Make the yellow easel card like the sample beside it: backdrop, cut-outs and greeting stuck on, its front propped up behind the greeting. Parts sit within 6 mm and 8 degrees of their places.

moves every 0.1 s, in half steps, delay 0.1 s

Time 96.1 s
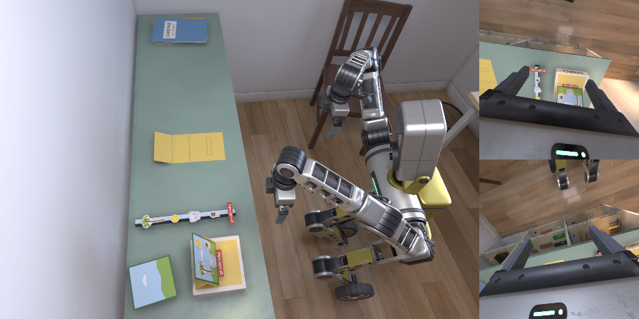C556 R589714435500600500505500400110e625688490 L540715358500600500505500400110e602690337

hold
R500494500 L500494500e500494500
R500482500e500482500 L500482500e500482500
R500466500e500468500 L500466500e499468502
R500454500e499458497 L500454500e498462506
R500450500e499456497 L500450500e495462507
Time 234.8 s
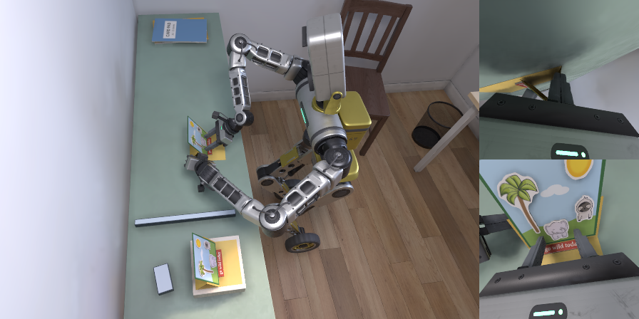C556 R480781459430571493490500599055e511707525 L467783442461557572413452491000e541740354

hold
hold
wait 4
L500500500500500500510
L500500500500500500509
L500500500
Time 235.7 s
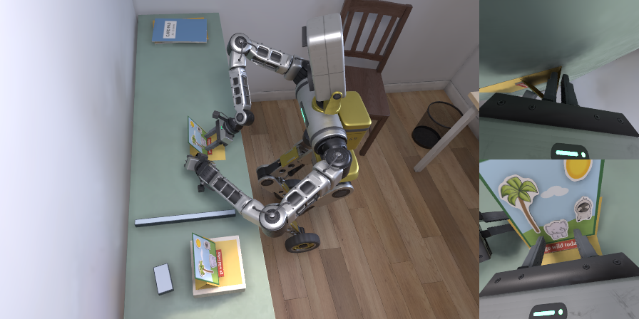C556 R480781459430571493490500599055e511707525 L467783442461557572413452491010e541740354

hold
L504494491
L510486476
R509490499 L516478468
R525472502 L517474466
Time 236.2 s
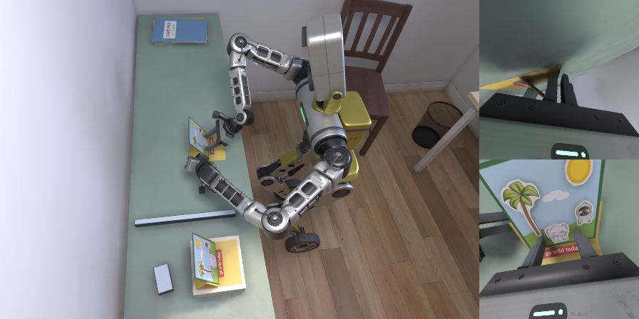C556 R480781459430571493490500599055e511707525 L468781438461557572413452491008e543740352

R538458503e511468505 L519470465e526478474
R540456504e512464503 L520464463
R540456504 L521458461
R539456506 L523456460
R529468504 L518464468
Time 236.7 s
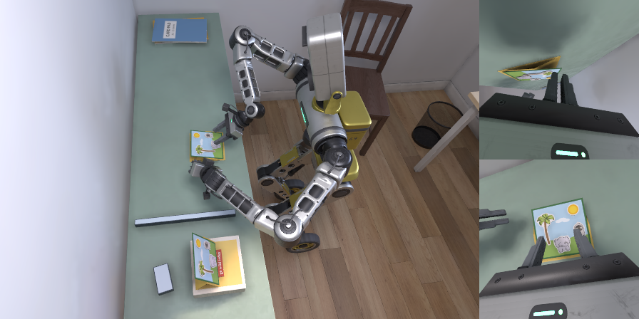C556 R491769460430571493490500599055e514699526 L474771428461557572413452491008e551735344

R513486501 L508484486
L501498498500500500532
R500500500
hold
hold
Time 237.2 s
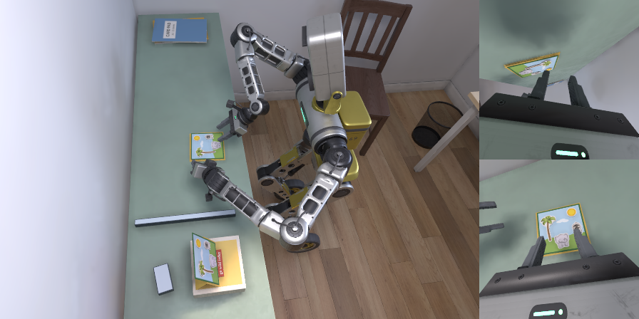C556 R494766460430571493490500599055e515697527 L475768425461557572413452491040e554733341

hold
hold
R504528500 L487512516488504486476
R509554499500502500500 L474526535478506475500
R509564499e481536473 L463544552475508472500
R509560499e485532474 L462554553478502469500
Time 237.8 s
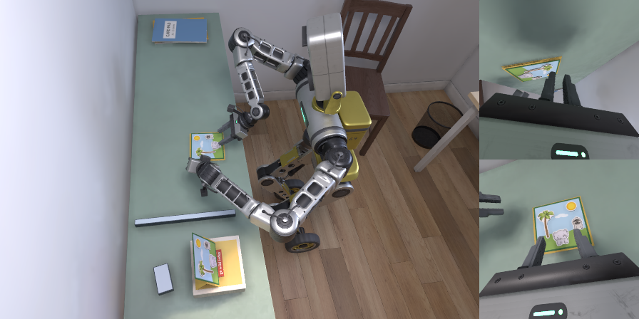C556 R495774460430571494491500600055e513700525 L472772430471569567407462498016e547731347

R506550500e489530480 L476536536496474459500
R504536500e491524490 L493512512510444450500
R503520499e495514496 L501502498518432447500
R500510500e498506495 L500498500519430445500
R500506500 L500500500520428443500
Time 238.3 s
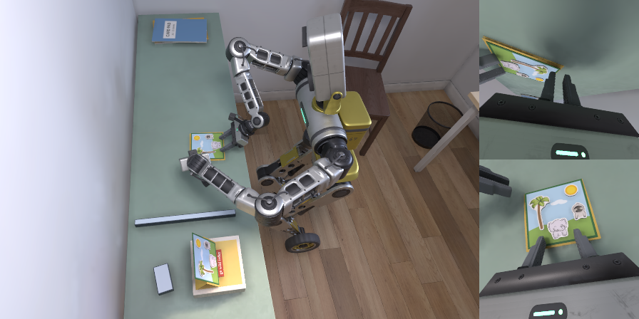C556 R496784460430571494491500600055e510707520 L468778436480577561408506461016e536729359

R500506500e499502497 L500500500520428443500e499480502
Re500504500 L501500498519430445500
L500500500519430445500
L500500500520428443500
L499502502516434446500
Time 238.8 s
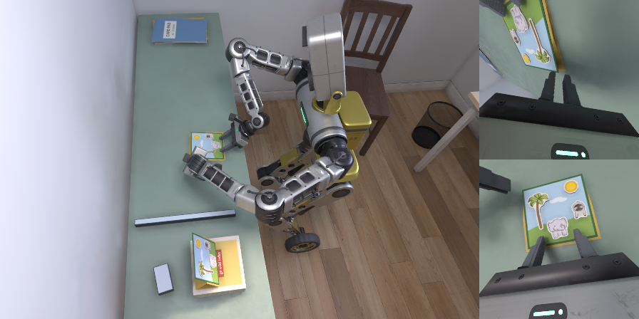C556 R496785460429571493491500600055e510708520 L468778436480577561468553422016e535724360

L497522512499462456500e475486537
L493538521483490469500
L495528517485502483500
L498510504
hold
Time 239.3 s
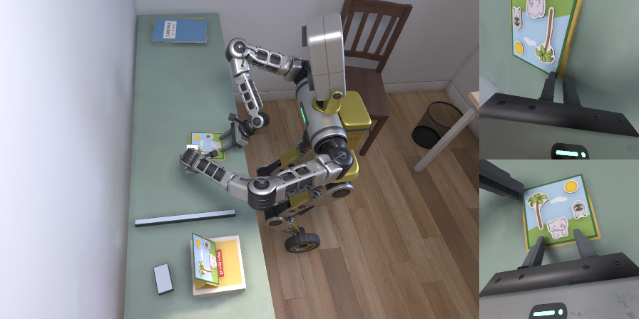C556 R496785460429571493491500600055e510708520 L467784439490584553503554416016e530722369

hold
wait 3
L498498506499500502500
L498496510
L499496513501500503500
L499496513500500504500
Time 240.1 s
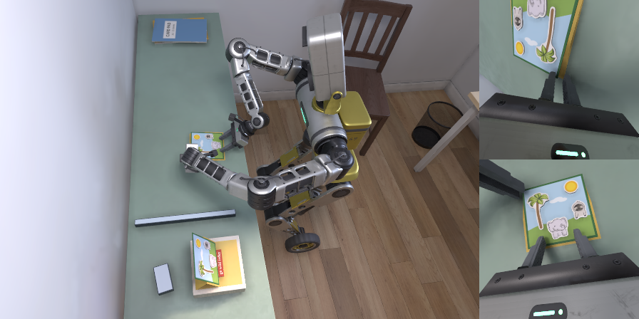C556 R496785460429570493491500600055e510708520 L466783440489584553503554416016e530722370

L498500510
L498504506
L499506502
L500504504
hold
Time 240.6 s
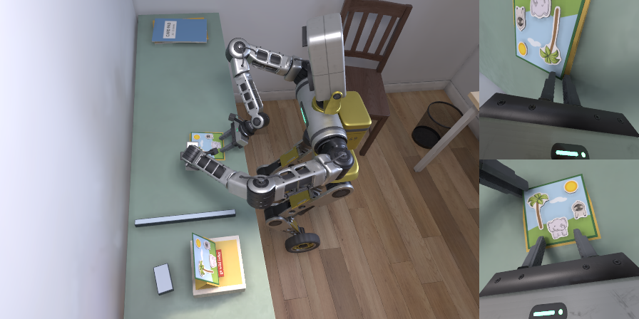C556 R496785460429571493491500600055e510708520 L466783442487584553502554416016e529722370

L499500502
hold
hold
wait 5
L500500500508500501500
L500498500514502502500
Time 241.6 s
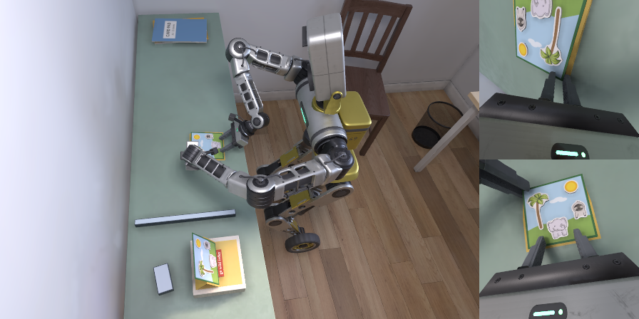C556 R496785460429570493491500600055e510708520 L466783443487583554501554416016e529722371

L500498500518502503500
L498498499518502503500
R500502500 L500496500518502503500
L500494500518502503500
R500500500 L500494500518502503500
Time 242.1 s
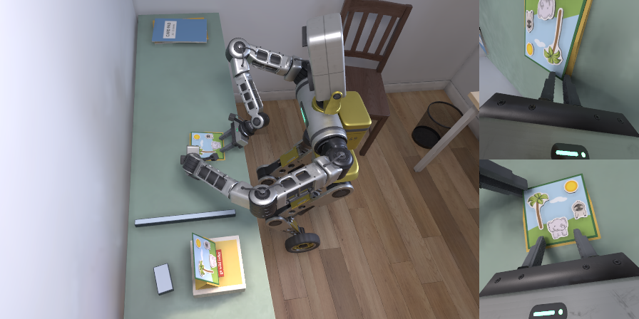C556 R496785460429571493491500600055e510708520 L466783443486573567498568426016e531728366

R502496501 L500494500517502505500
R502494501 L500492500517502507500
R502492501 L501492498518502508500e513518484
R503492499 L501490498518502510500e510520487
R503492499 L501488498515502511500
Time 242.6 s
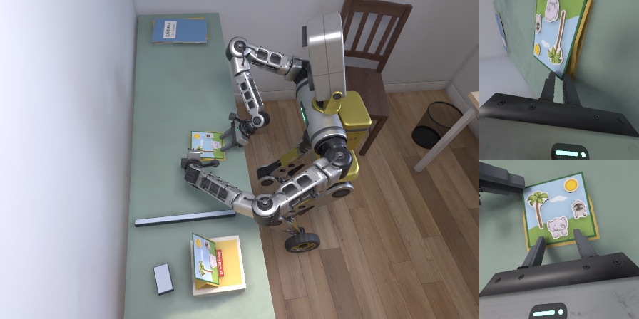C556 R496783460430571494491500600055e510707520 L466780443484559579492579439016e535735361

L502492501510502507500
L500498500
hold
hold
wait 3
L500492500508502506500
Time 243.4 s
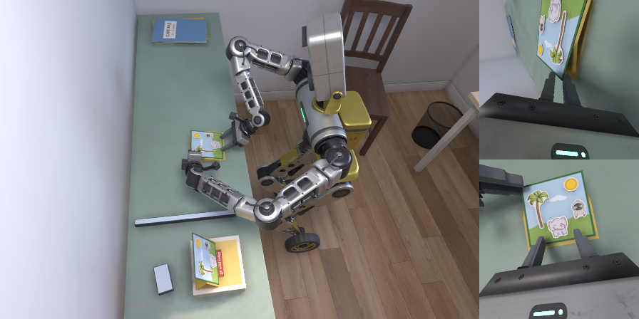C556 R497782460430571494491500600055e510707520 L466779442482554582488582444016e536738360

L500486500516506513500
L503482499522510516500
L502478501523512516500
R500502500 L501478498521514518500e507542509
R500504500 L501478498517518516500e501538518
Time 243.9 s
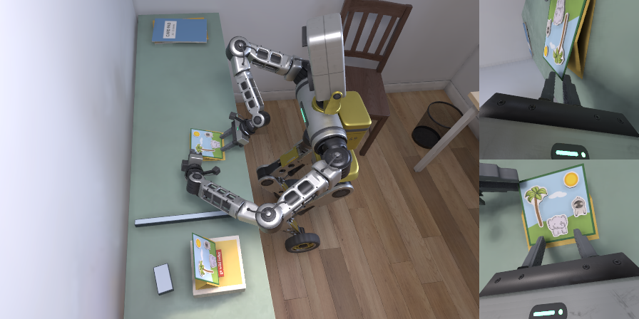C556 R497782460430571494491500600055e510707520 L467775442483539591476587458016e539745359

R500506500500502500500 L503480499515522515500e492528525
R500508500 L502480501513522514500e487522531
R500508500 L500478500513524516500
R500508500 L501480498511524515500
R500508500 L500484500508522512500e481504540
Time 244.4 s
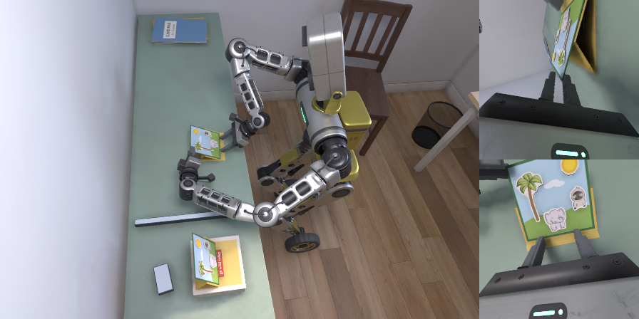C556 R497784460430571494491500600055e510708519 L467769442498524597456587478016e537752366

R502506501 L502490501505518509500
R502504501 L501496503504512506500
L499496502502506505500
L498498504501504507500
L498496506504504510500
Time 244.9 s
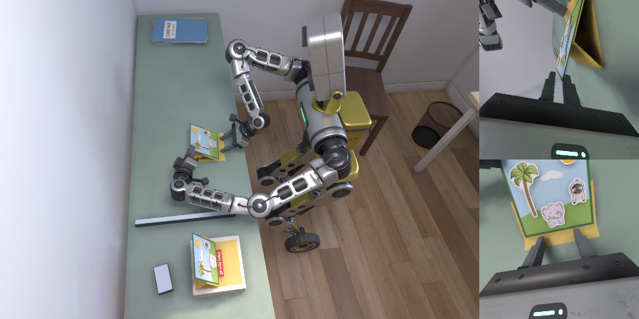C556 R497785460429571494492500600055e509709519 L467767442510519598446584489016e532752374

L497496507503506512500
L498496506504506510500
hold
hold
hold
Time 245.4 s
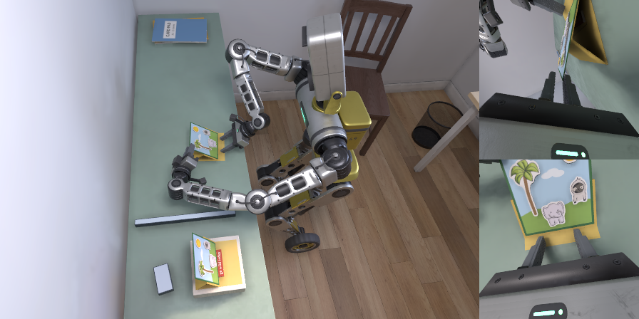C556 R497785460429571494491500600055e509709519 L467766443513517598439579494016e531752377

L499500502
hold
hold
L500500500
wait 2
L497502503500504500500
L494504504501506498497
L497502503501504498496
hold
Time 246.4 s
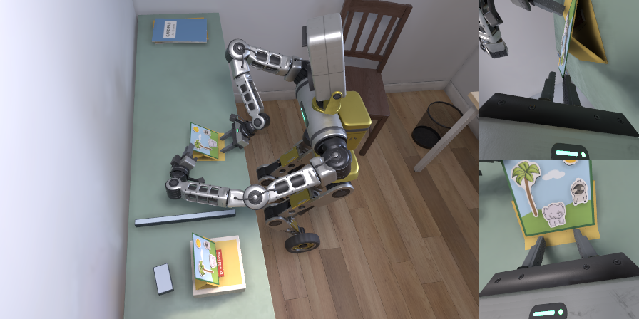C556 R497785460429571494491500600056e509709519 L466766444515516597439580496012e529750381

L498500499500500500497
hold
L500500500500500500497
hold
R500500500 L500500500500500500506
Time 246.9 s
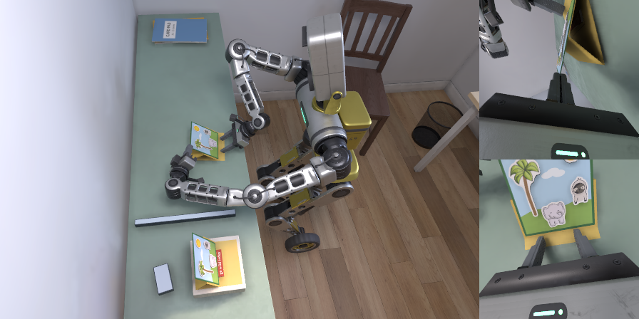C556 R497785460429571494491500600055e509709519 L466766444516516597439579497002e528750382

R500498500 L500500500500500500497
hold
hold
L500500500500500500509
hold
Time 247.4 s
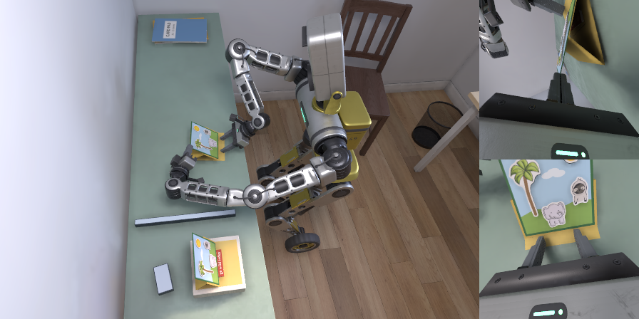C556 R497785460430571494491500600055e510709519 L466766444516516597440580497000e529750382

hold
L500500500500500500497
hold
hold
R494500500
R489500500
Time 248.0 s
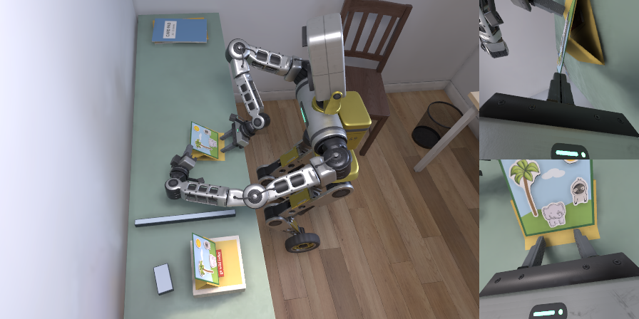C556 R497785460430571494491500600055e510709519 L466766444516516597440580497000e529750382

R492502499 L496502500499500497500
R496504498 L491500501499500493500
R500504500 L489494500
L489486500498500504500
L489480500499500513500
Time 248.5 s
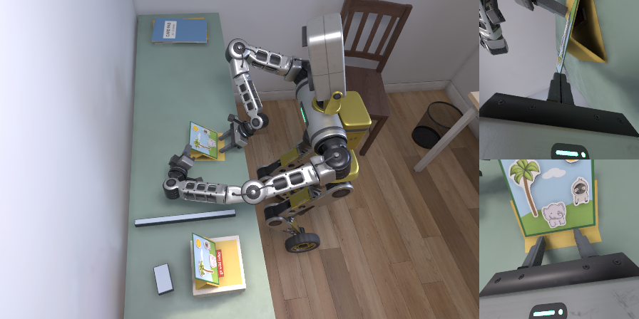C556 R495785460430571494491500600056e510709519 L464765444516516597443582496000e527748385

L489478500499500517500
L489476500499500519500
L489476500497500523500
L492478499498500525500
L494482500498500525500
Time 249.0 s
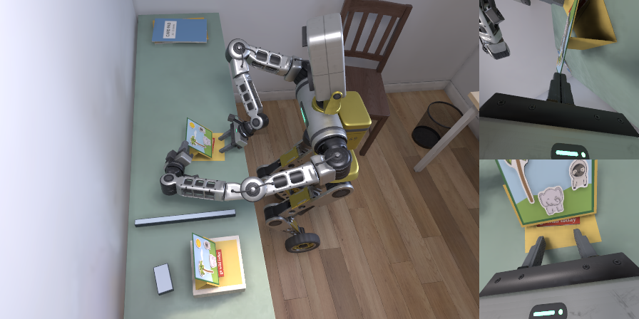C556 R495785460429571494492500600055e509709519 L461759444514519597430571495000e526744385

L496484498499500523500
L498486499500500522500
L503490499500500522500
L506492500498500521500
L508494501499498517500
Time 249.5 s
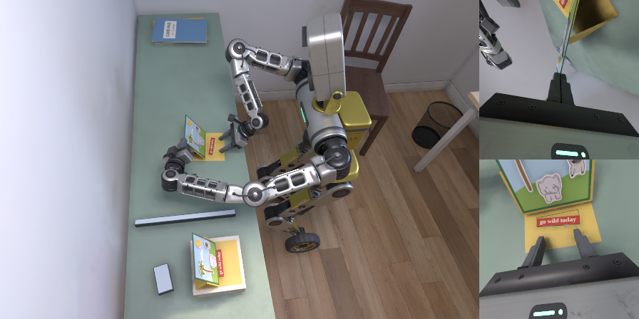C556 R495785460429571494491500600056e510709519 L461755444509523597416554495000e527745380

L508496501499500513500e513500475
L504498500500500506500e505498487
Le502500496
L500502500500500500500
hold
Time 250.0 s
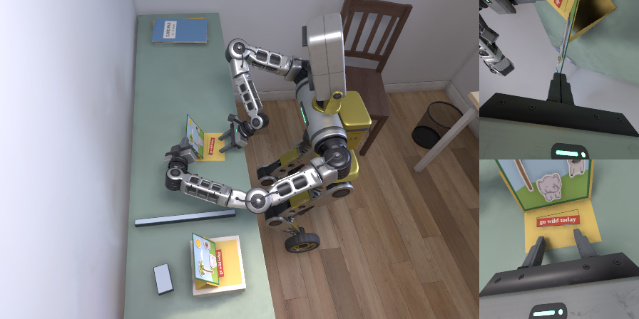C556 R495785460429571494491500600055e509709519 L462754444506524597411545494000e530746375

hold
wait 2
L504500500498500504500
L508500501500500506500
R500498500 L506500500
R496494500500500500540 L502500501499500502500
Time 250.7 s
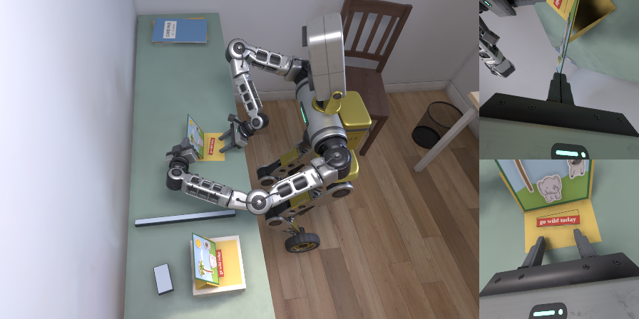C556 R495785460429571494492500600055e509709519 L463754444505524597410543494000e530746374

R481486499500506500540 L500500500
R464480498500512500540
R453486498500520500500e502492490
R453496498500524500500e499496482
R473498497500516500500
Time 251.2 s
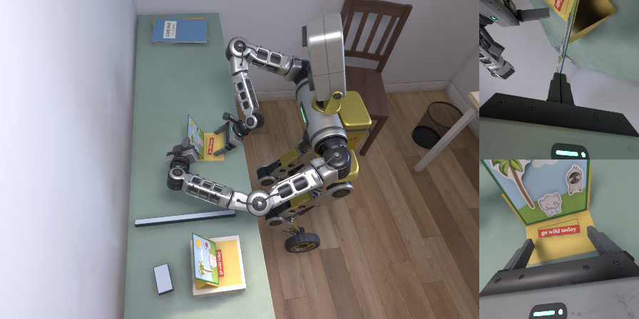C556 R488782460429571500501500600104e510707519 L464754444505525597409542494000e531747373

R492500499
hold
hold
hold
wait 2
R496508500500498500500
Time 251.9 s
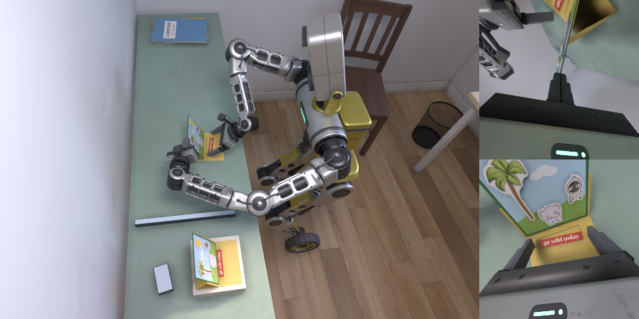C556 R485782459430571505508500600104e510707517 L464754444505525597409542494000e531747373

R493514501
R495514502
R498510499
hold
R500502500
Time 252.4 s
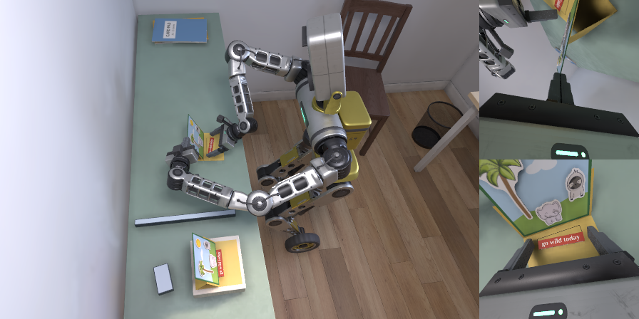C556 R484785459430571505507500600104e509709517 L464754444505525597409542494000e531747373

R500502500500498500481
hold
hold
hold
R500500500501500503500
R500498500502500512495
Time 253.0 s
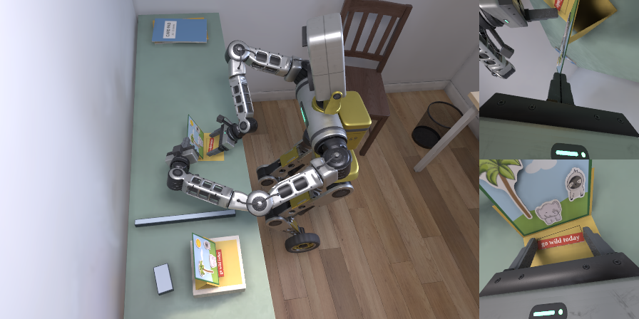C556 R484785459429571504506500600089e509709518 L464754444505525597409542494000e531747373

R502496501501500518500
R502494501501500509500
R498490499500500496500
R494486500499496487500
R492486499499490487500
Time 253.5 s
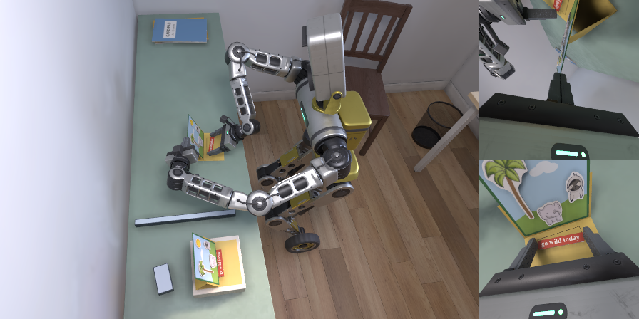C556 R484784459425566505506500600089e509709516 L464754444505525597409542494000e531747373

R490494498499484493500
R490502498501484498500
R494508500500490500500
R496512500500496500500
hold
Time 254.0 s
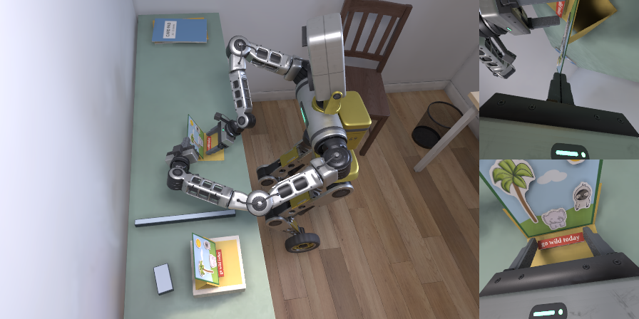C556 R482783459429571496495500600089e510708522 L464754444505525597409542494000e531747373

hold
hold
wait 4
R500504500
R500508500
R500508500 L498502499
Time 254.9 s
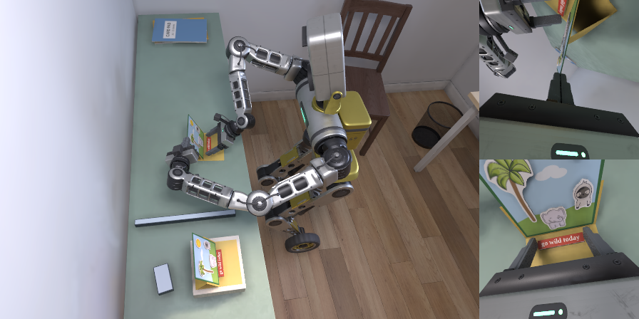C556 R481784459429571496494500600089e510709522 L464754444505525597409542494000e531747373

hold
R500504500 L497500501
Re500498494
R500504500
R500506500
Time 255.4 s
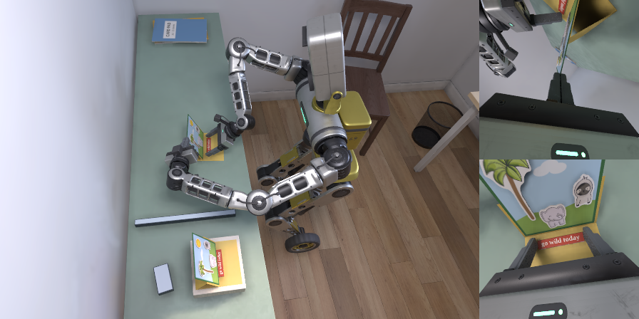C556 R481785459429570496494500600089e510709522 L463754444505525597409542494000e530746374

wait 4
R500504500
R500502500
hold
R500502500498500499510
hold
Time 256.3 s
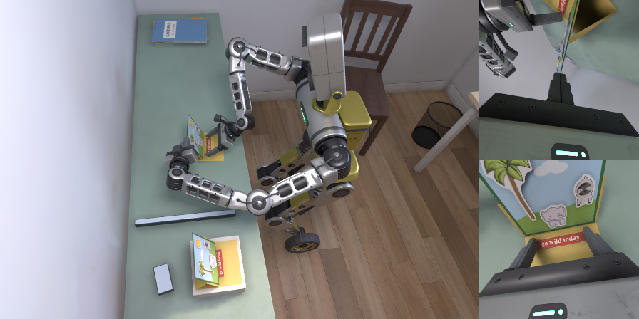C556 R481785459429570496494500600089e510709522 L463754444505525597409542494000e530746374

R502500501501500498500
hold
R499500502
R498500504
R500498506
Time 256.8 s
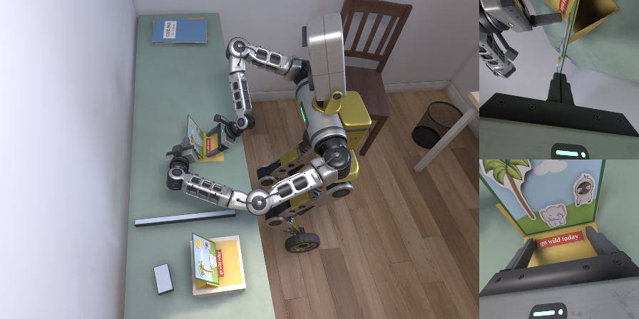C556 R482785459430571496494500600099e510709522 L463754444505525597409542494000e530746374

R500498506
hold
R498500504
hold
R501500503
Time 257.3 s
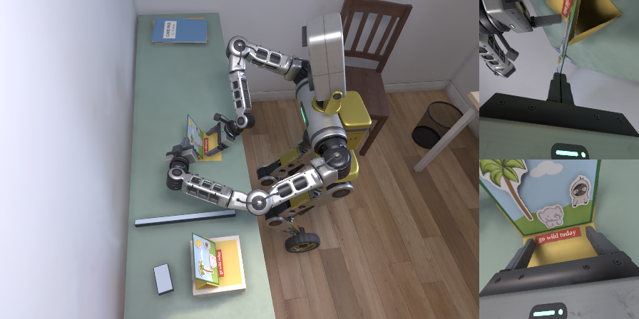C556 R481785460430571496494500600099e510709523 L463754444505525597409542494000e530746374

hold
hold
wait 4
R499494497
R499488497500500500496
R493490495
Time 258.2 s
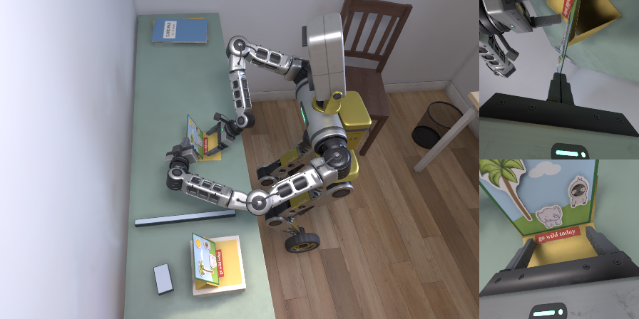C556 R481784460430571496494500600099e510708524 L463754444505525597409542494000e530746374

R489496495500500500496
R487500495
R491502496500498500496
R494504498
R498506499500500500496
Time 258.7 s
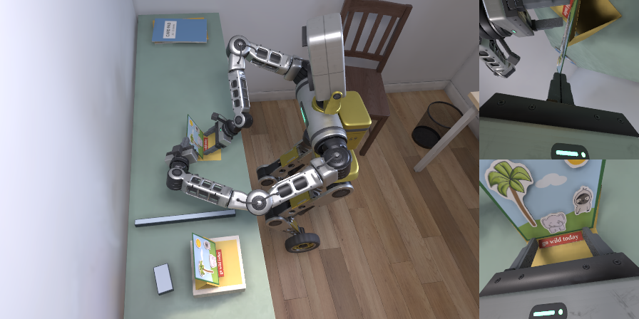C556 R479783459430571496494500600087e510708523 L463754444505525597409542494000e530746374

R500506500
R500506500500500500496 L498500499501500498500
R500506500 L496502498502500494500
R498506499500500500496 L492502499504500491500
L490504498503498488500
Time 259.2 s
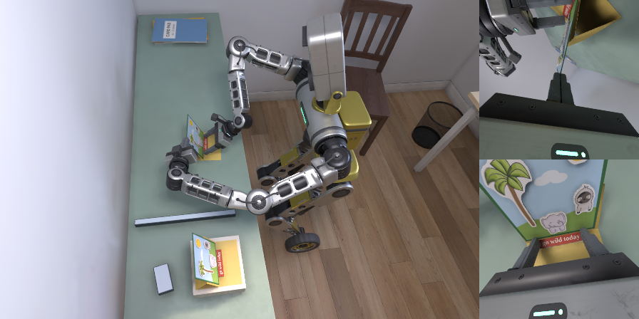C556 R479784459429571496494500600079e510709523 L463754444506524597410544495000e530746375

R499506502500500500496 L490504498503498488500
hold
R499506502501500498496 L497500501
Re501494492
R502502501501500498496
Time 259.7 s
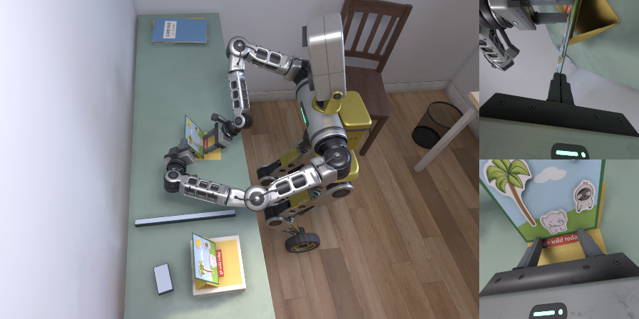C556 R478784459429570495493500600068e510709523 L461755443506522597414550495000e529746378

R502500501
R502498501500500500496
hold
R500498500500500500496
hold
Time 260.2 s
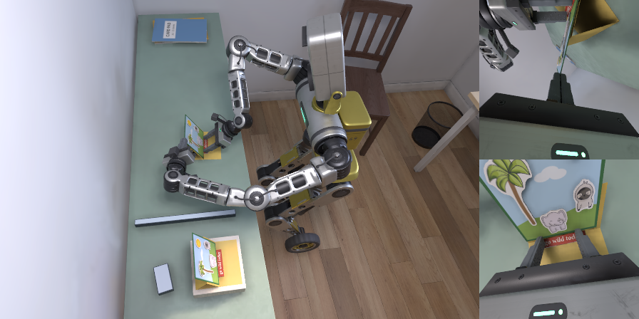C556 R479784459429571495494500600060e510708523 L461755443506522597414550495000e529746378

hold
hold
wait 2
R509490508502494494500
R518480519505488487500
R521480528506482481500
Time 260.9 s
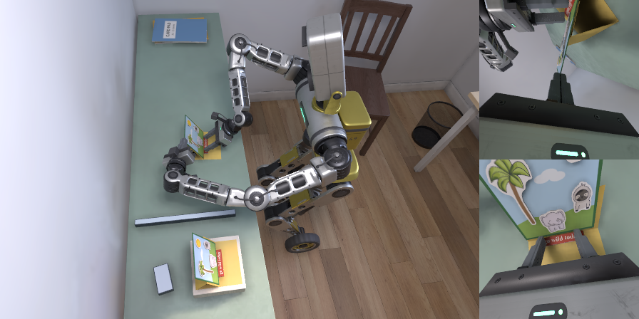C556 R480782460432573494490499600056e511706524 L461755443506522597414550495000e529746378

R520486535506476476500
R516490539506472474500
R511490540504472476496
R505492539499470478500 L505498504
R500492537493470480496 L510494507
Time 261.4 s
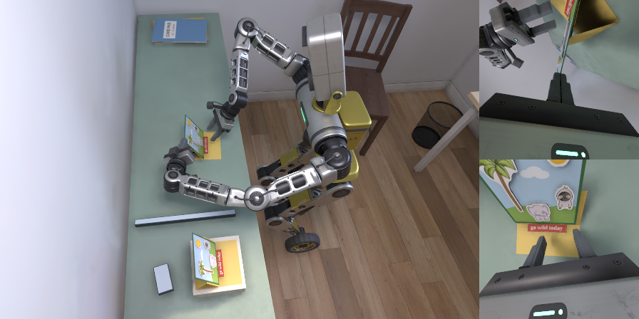C556 R485779470452586483467500594052e518701542 L461755443506522597414550495000e529746378

R495492537490470483500 L510494507499500497500
R493494536489470485496 L509496504
R490494535487468484500 L503500503
R489494532487468486496 L496506500
R488496528484468487500 L489508500
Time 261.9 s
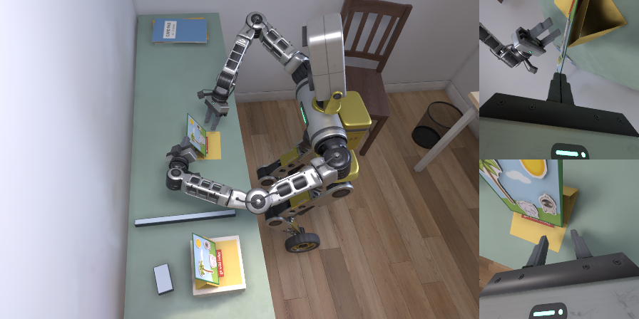C556 R483776480474589463442516580040e528705560 L463754445507522597414551494000e530747375

R488496523483468489496 L489506500
R486496518482468490500 L494504500
R486496512482468490496 L496504498
R486498507483468493500 L496502498
R485498505483468495496 L497502501
